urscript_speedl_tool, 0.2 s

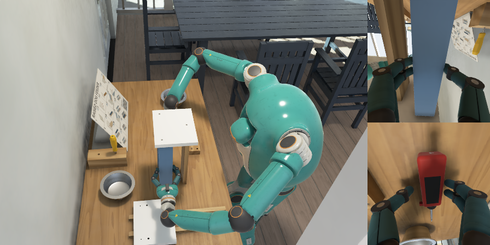R -55 1249 1276, -12 98 17, -99 -10 -11, 62, tips 0 -40 145, 12 39 146, -12 39 147. L -40 1112 873, -10 -1 99, -99 2 -10, 53, tips 0 35 145, 12 -35 146, -12 -35 146. Base. Camera 1283, 2 68 73, 100 -4 0

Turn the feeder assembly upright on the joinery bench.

speedl(in_tool([0.003, 0.003, -0.115, 0.00, 0.00, 0.00]), a=5) # right
rq_move(130) # right
set_thumb([0.000, 0.000, 0.000]) # right
set_index([0.000, 0.000, 0.000]) # right
set_middle([0.000, 0.000, 0.000]) # right
speedl(in_tool([0.000, 0.000, 0.000, 0.00, 0.00, 0.00]), a=5) # left
rq_move(178) # left
set_thumb([0.000, 0.000, 0.000]) # left
set_index([0.000, 0.000, 0.000]) # left
set_middle([0.000, 0.000, 0.000]) # left
set_base([0.000, 0.000, 0.00])
